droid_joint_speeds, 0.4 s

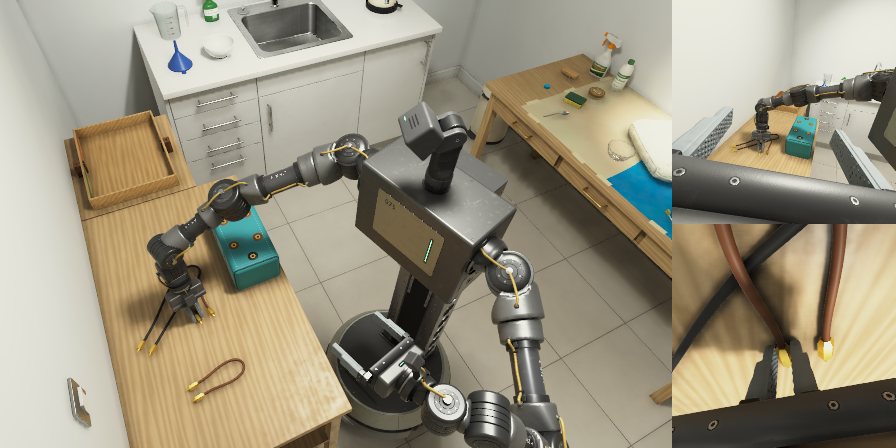R joints 67 35 -88 35 -67 21 3, 593 -402 15, 2 38 -93, -100 6 0, 16. L joints 60 49 -22 120 -51 31 -99, 453 146 552, 2 -100 -7, -98 -1 -19, 110. Torso joints 833. Base. Camera 795 398 1428, -44 -43 -78, -73 68 4

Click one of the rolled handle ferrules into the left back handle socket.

[-0.01, 0.10, 0.09, 0.18, 0.01, -0.10, 0.03, 1.00, 0.00, 0.00, 0.00, 0.01, 0.00, 0.00, 0.01, 0.00, 0.000, 0.000, 0.000, 0.000]
